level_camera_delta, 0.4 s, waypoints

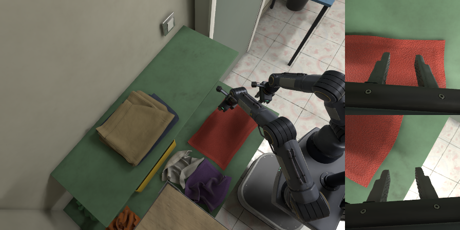R 378 1209 598, -20 98 2, 10 0 99, 40. L 176 1206 568, -22 96 19, 68 1 73, 39. Base. Camera 2070, -9 91 40, 100 10 0

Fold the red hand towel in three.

R493521422502552506500 L521523552502492500500 B500500500
